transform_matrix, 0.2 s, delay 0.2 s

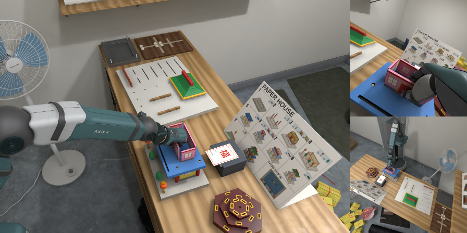R 285 -618 158, 25 0 -97, -2 -100 -1, 2, tips 15 38 125, 24 55 126, 6 55 125. Base. Camera -286 -426 928, 66 -23 -72, -31 -95 1
matrix: 0.967 -0.021 0.255 0.285 -0.022 -1.000 0.000 -0.618 0.255 -0.005 -0.967 0.158; gripper: 0.002; thumb: 0.015 0.038 0.125; index: 0.024 0.055 0.126; middle: 0.006 0.055 0.125
base: 0.000 0.000 0.000

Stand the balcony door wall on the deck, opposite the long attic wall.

matrix: 0.966 -0.021 0.256 0.284 -0.021 -1.000 0.000 -0.618 0.256 -0.005 -0.967 0.153; gripper: 0.000; thumb: 0.015 0.040 0.124; index: 0.023 0.053 0.125; middle: 0.006 0.054 0.125
